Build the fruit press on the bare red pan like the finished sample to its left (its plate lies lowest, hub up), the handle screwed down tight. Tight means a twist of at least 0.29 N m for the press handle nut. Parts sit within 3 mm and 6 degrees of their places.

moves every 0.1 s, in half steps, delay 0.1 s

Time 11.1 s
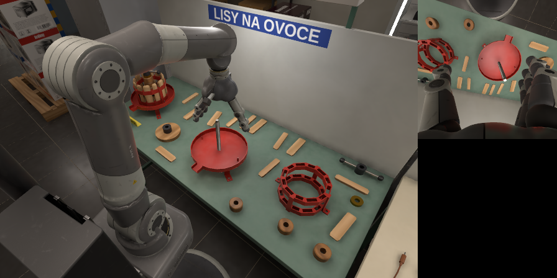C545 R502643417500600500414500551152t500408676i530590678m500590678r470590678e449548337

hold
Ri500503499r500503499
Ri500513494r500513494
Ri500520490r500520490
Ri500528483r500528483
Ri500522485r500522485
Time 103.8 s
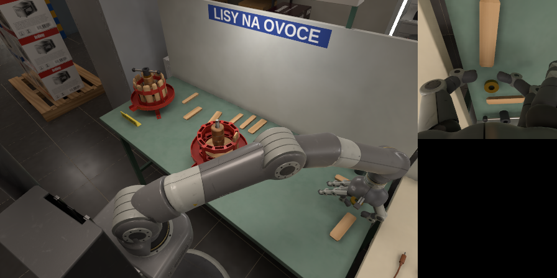C545 R622720365500600500435500576039t500468658i530625657m500530661r470623658e534612346

hold
R500512500
R500526500
R498534499
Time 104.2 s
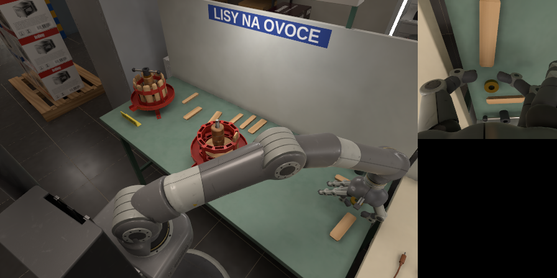C545 R622721365500600500435500576039t500468658i530625657m500530661r470623658e534612345

R498534499
R498528499
R500520500
hold
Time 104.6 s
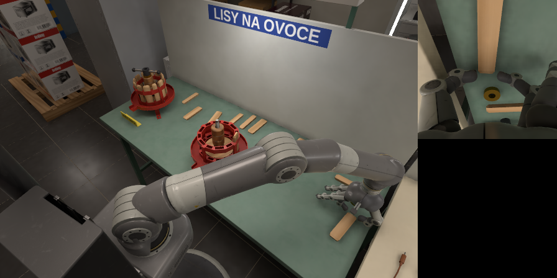C545 R622728365500600500435500576039t500468658i530625657m500530661r470623658e535616346

hold
R500500500
hold
Rt500505500m500495499
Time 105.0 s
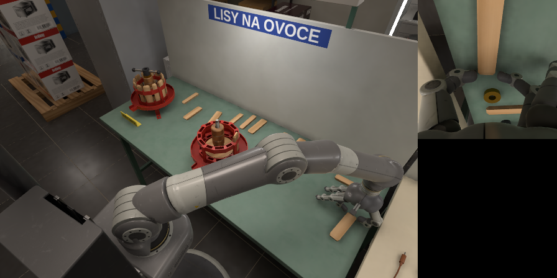C545 R622729365500600500435500576039t500468658i530625657m500530661r470623658e535617346

Rm500494499
Rt500505500
Rt500503500m500495500
Rt500503500m500495500
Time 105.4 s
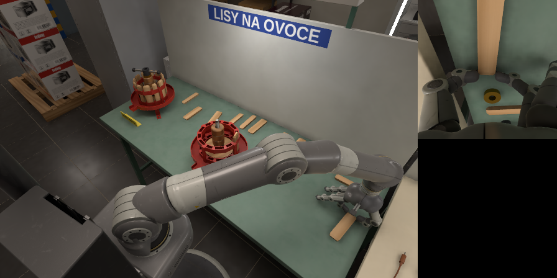C545 R622729365500600500435500576030t500472658i530625657m500525660r470623658e535617346

Rt500498500m500499500
Rt500500498i500496503m500497498r500499501
Ri500493506r500496503
R500498500t500503499i500493506m500496499r500495505
R498490499i500492506r500495504
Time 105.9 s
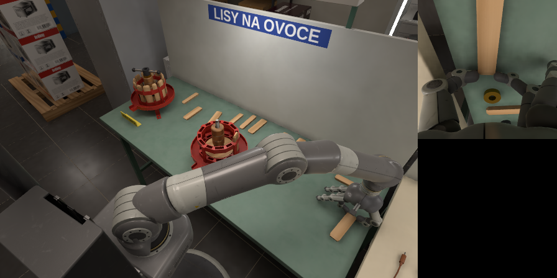C545 R622729365500600500435500576028t500471658i530621660m500523660r470622660e535617346

R497480498i500492506r500494504
R494466495r500496503
R491448493t500502499i500494504m500496498
R480432484
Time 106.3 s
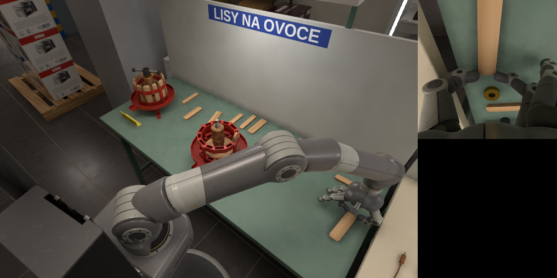C545 R621727365500600500435500576028t500472658i530613666m500523660r470613667e534613345

R467422471
R452420457
R441428449
R434448445499502502500
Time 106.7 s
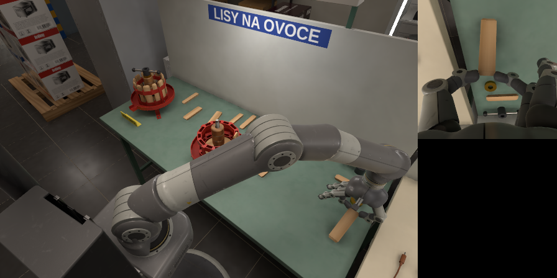C545 R614709359501600500435500576028t500472658i530609669m500523660r470611668e527596341

R432466444
R442484451
R454496461
R468502472
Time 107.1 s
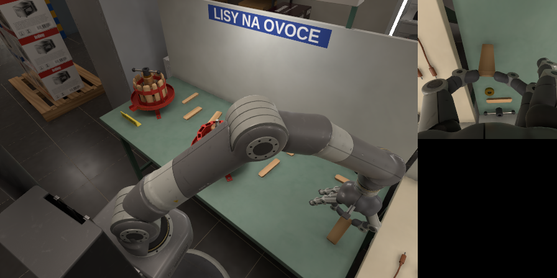C545 R600701347501600500436501577028t500472658i530609669m500523660r470611668e516580335

R480504484
hold
R498504499
hold
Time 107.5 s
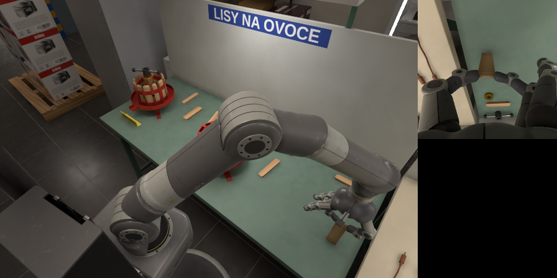C545 R595701343501600500436500577028t500472658i530609669m500523660r470611668e513577332

hold
R500510500t500501500m500498500r500502499
R502518501t500499500m500499500r500501500
R502520501m500501500
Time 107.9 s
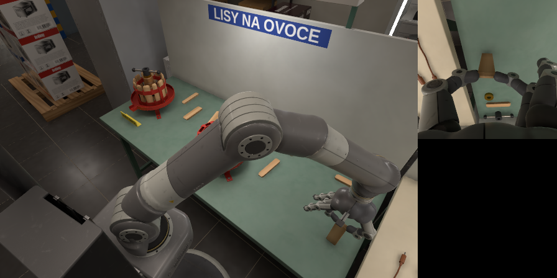C545 R595701343500600500436500577028t500471658i530609669m500523659r470612668e514577333

R500518500
R498508503
R493494505m500498500
R489480507500502500500
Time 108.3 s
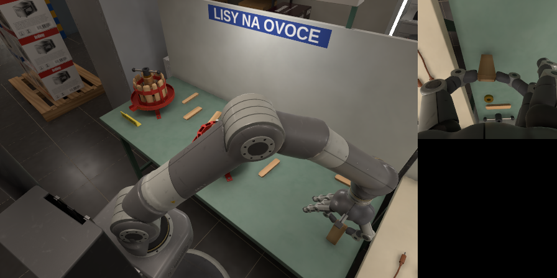C545 R595704343500600500436500577033t500469658i530609669m500526660r470611668e515578333

R482472514500506500500t500502499m500497499
R448466533500512500500i500516488m500498499r500512490e456460524
R417460554500518500500t500504499i500513491m500496498
R403458561500522500500t500505499i500502499m500494498r500506495
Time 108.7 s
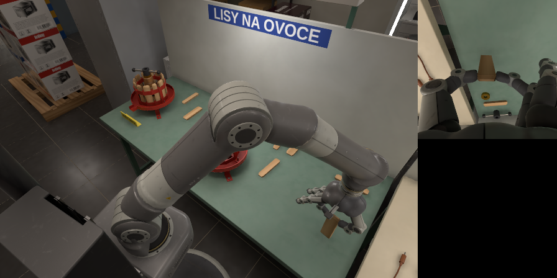C545 R587697348500600500441500581033t500469658i530616664m500526660r470615666e509573335

R403460561500522500500i500492506m500494497r500498501
R405462560499522502500i500492506r500495504
R403462561499522502500i500492505r500496503
R403460561500522503500i500493505m500494498
